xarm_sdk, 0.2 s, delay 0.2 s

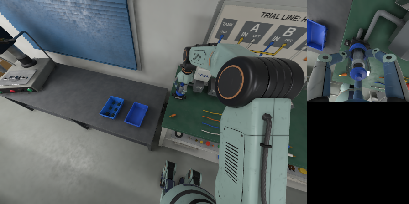R 549 195 87, 1 0 -100, -13 -99 0, 43, tips 0 -28 145, 26 15 146, -26 16 146. Base. Camera 43 231 647, 51 17 -84, 31 -95 0
arm.set_servo_cartesian([549.3, 194.9, 86.8, 179.8, -0.3, -7.3])
arm.set_gripper_position(257)
arm.move_thumb(0.0, -28.1, 145.4)
arm.move_index(25.8, 14.8, 145.8)
arm.move_middle(-26.1, 15.9, 145.8)
base.move(0.0, 0.0, 0.0)

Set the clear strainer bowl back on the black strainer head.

arm.set_servo_cartesian([549.3, 195.0, 86.8, 179.8, -0.3, -5.1])
arm.set_gripper_position(220)
arm.move_thumb(0.0, -29.2, 145.4)
arm.move_index(26.8, 14.9, 145.8)
arm.move_middle(-27.2, 15.9, 145.8)
base.move(0.0, -0.1, 0.0)
